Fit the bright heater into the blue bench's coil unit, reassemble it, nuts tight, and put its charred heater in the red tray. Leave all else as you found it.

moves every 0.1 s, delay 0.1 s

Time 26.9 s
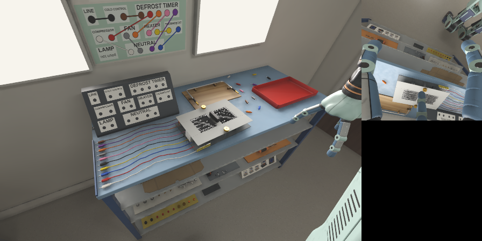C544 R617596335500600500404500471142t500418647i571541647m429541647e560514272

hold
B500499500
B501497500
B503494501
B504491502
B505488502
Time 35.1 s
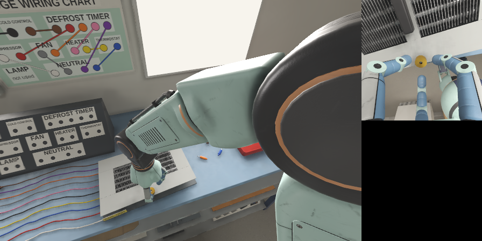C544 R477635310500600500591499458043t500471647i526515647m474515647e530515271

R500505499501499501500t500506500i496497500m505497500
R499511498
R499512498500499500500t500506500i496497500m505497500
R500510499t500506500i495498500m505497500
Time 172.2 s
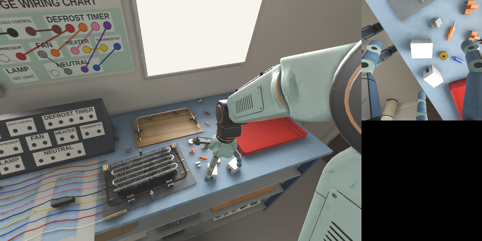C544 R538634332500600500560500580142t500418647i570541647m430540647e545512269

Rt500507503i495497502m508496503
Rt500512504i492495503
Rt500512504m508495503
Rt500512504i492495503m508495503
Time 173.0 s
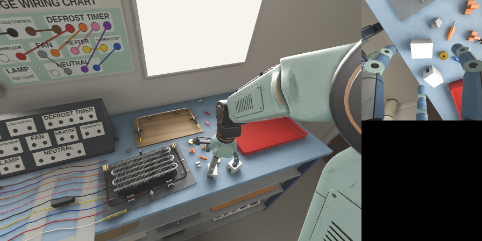C544 R538634332500600500560500580107t500443654i556532652m445531652e545512269

Rt500507500i491495501m509495501
Rt500504500i491495501m509495501
Rt500503500i491495501m509495501
Rt500504499i491495500m509495500
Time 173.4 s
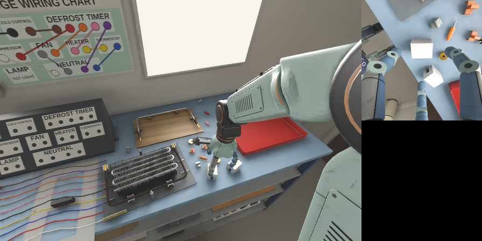C544 R538634332500600500560500580087t500449654i545526653m456525653e545512269

R498499499500499500500t500493496i511506497m489507497
R489496496502494499500t500494492i514508493m484509493
R476493491505489497500t500499494i513508494m486508494
R462495486507485496500t500507496i503502495m496502495
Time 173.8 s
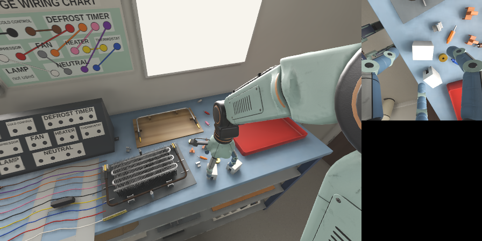C544 R533633330502600503553496585102t500446648i554531648m446531649e545511265

R453498482507483497500t500509499i494497498m505497498
R449500481508481497500t500512494i491495499m508495499
R448500481508481498500t500511492i489494500m510494500
R447500480508481499500t500510489i489494500m511494500
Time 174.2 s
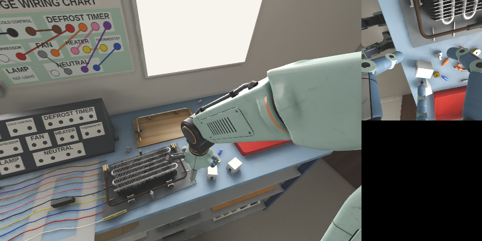C544 R512632324505599516528483595082t500461642i546527646m453527646e544510261

R448501480508481499500t500512491i489494497m511494498
R449501480508481500500i490494493m511494494
R449501480509481501500i488493487m510494490
R449501480509481501500i490494489m511494488
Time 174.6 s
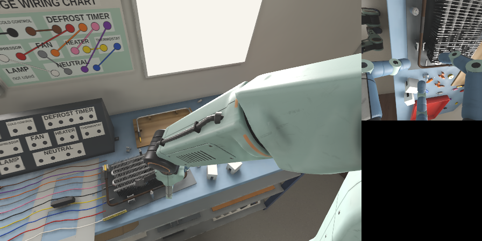C544 R490632316500595530500470595053t500472633i532519639m467519641e540511262

R451503481508480501500i490494493m510495491
R460515486509480502500i491495498m509495496
R473528491509480503500t500494506i490494499m509495499
R486532494506485503500t500493504i498499499m502498499
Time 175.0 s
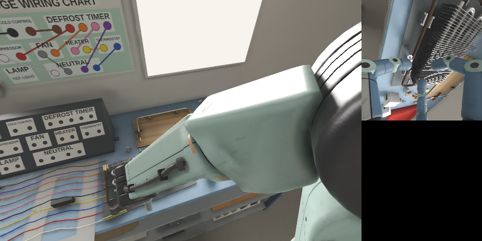C544 R472638311489590542473457586036t500471635i520512633m478513633e530514265

R496529497503491502500t500500498i495497497m506496497
R501516499501496501500t500509495i497498500m504497500
R501505500t500512496m503498501
Rt500507499m502499502
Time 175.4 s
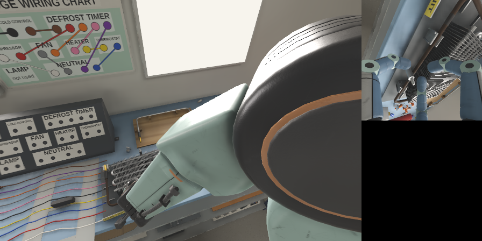C544 R471646310483589543467454582026t500475633i516509632m483510632e525516268

Rt500504500
Rt500504500
Rt500501499i498499499m503499498
R500503502t500503499i500500501m500500499
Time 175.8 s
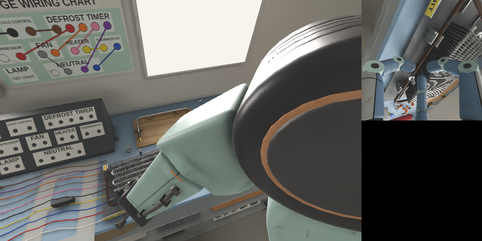C544 R471646310483589543467454582021t500481633i515509632m485509633e525516268

R498508506t500501500i500500501
R497511508
R497511506
R498510504i500500499
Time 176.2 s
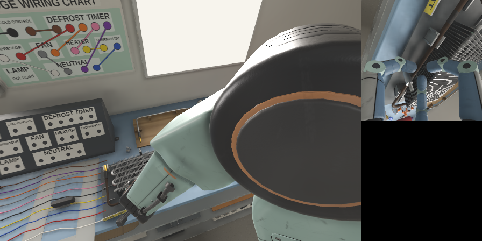C544 R470650312483589543467454582021t500481632i516509633m484509632e521518271

R498508504
hold
R499501501
hold
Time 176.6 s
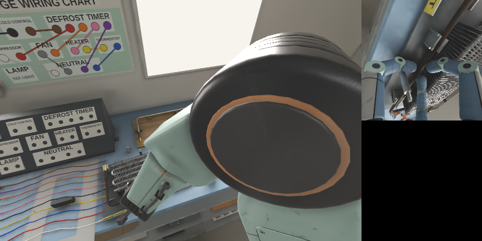C544 R469652313483589543467454582021t500481632i515509632m484509632e519520272

hold
Rt500505500i496498500m504498500
hold
Rt500505500i496498500m504498500
Rt500504500i496498500m504498500
Rt500499500i496497500m504498500
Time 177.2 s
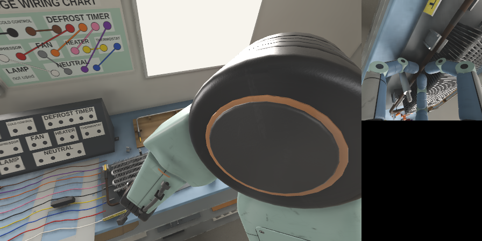C544 R469652313483589543467454582012t500486633i512507632m488507632e519520272

Ri496497500m504497500
Ri496497500m504497500
R500501500i496497500m504497500
Ri496497500m504497500
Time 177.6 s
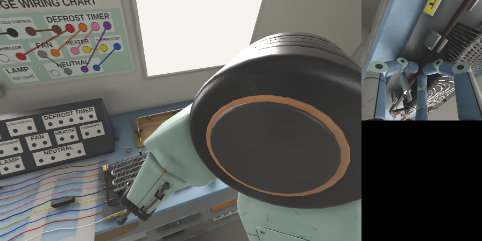C544 R469652313483589543467454582007t500485633i507505633m492505633e519520272

Rt500506497i493495495m506496495
Rt500517488i480488479m519488479
Rt500525478i472483461m528483462
Rt500526476i471482457m529482458
Rt500526476i471482457m530481458
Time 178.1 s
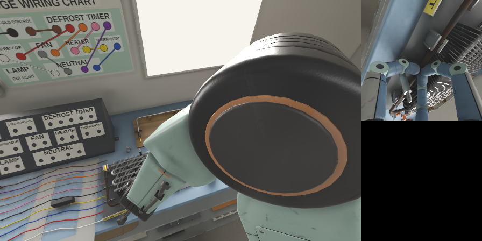C544 R469652313483589543467454582001t500488631i505504632m495505632e519520272

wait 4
R500498500
R500497500
R500495500
R500492500
